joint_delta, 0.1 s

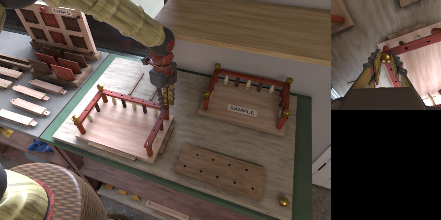R joints 37 17 33 89 0 41 85, 490 -343 947, 0 0 -100, -85 53 0, 24. Torso joints 252. Camera -93 -439 1623, 62 11 -77, 11 -99 -5

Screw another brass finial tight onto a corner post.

R502499500501507498778490
